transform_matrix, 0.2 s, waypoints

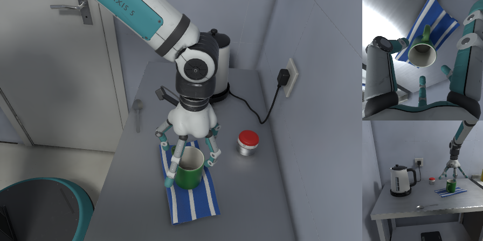R 514 -509 133, 0 0 -100, 69 -72 0, 98, tips 0 -57 147, 111 -36 131, 33 46 147, -34 46 147, -109 -36 133. Camera 243 -781 608, 47 53 -70, 77 -64 3
matrix: 0.722 0.692 -0.004 0.514 0.692 -0.722 -0.002 -0.509 -0.004 -0.001 -1.000 0.133; gripper: 0.098; thumb: 0.000 -0.057 0.147; index: 0.111 -0.036 0.131; middle: 0.033 0.046 0.147; ring: -0.034 0.046 0.147; little: -0.109 -0.036 0.133

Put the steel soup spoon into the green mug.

matrix: 0.709 0.705 0.004 0.515 0.705 -0.709 -0.003 -0.487 0.000 0.005 -1.000 0.133; gripper: 0.087; thumb: 0.000 -0.050 0.147; index: 0.114 -0.037 0.128; middle: 0.029 0.040 0.147; ring: -0.030 0.040 0.147; little: -0.112 -0.037 0.129
